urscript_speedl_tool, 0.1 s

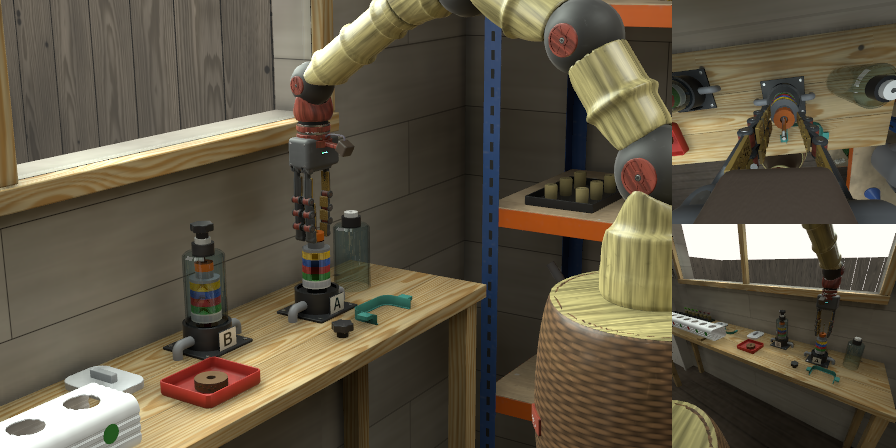R -51 528 2013, -1 100 0, 65 0 76, 42. Base. Camera 695, -1 25 97, 100 2 0

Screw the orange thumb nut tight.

speedl(in_tool([0.002, -0.004, 0.000, 0.00, 0.00, -2.25]), a=5)
rq_move(174)
set_base([0.000, 0.000, 0.00])
